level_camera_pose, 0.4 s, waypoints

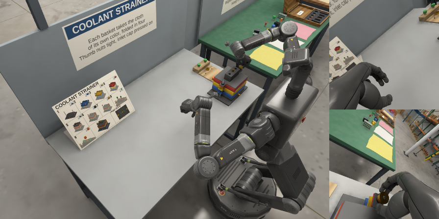R 522 1031 1299, 0 100 0, 84 0 54, 26, tips 15 26 124, 24 67 126, 6 68 126, -10 43 56, -22 42 50. L 148 1026 875, 7 100 6, 60 0 -80, 28, tips 15 -25 124, 24 -68 125, 6 -69 125, -10 -40 66, -22 -39 59. Base. Camera 1188, 0 75 66, 100 0 0
R631758575500600500584500554026t500500500i500500500m500500500r500500500l500500500 L537756469507600506560500420028t500500500i500500500m500500500r500500500l500500500 B500500500

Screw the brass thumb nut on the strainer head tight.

R630757575500600500578500563030t501498500i500501500m500501499r500498505l500498503 L537756469507600506560500420029i500501500m500501500l501500499
